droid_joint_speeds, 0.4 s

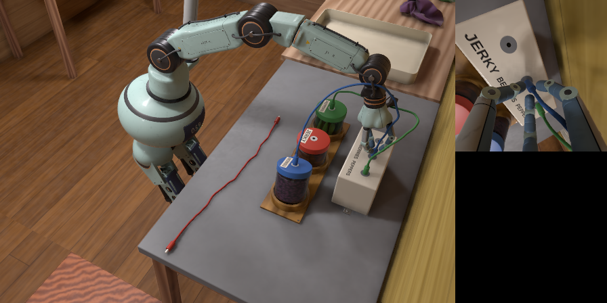R joints -1 47 49 -6 61 55, 712 -7 168, 26 -9 -96, 60 -77 23, 19, tips 0 -19 147, 17 8 147, -14 5 146. Torso joints 277. Base. Camera 775 -1044 1106, -34 61 -71, 88 48 0

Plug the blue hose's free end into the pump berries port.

[0.06, -0.01, -0.01, 0.19, 0.01, -0.13, 0.81, 0.000, 0.000, 0.000, -0.001, 0.002, -0.002, -0.005, 0.006, 0.000, 0.000, 0.000, 0.000, 0.000]
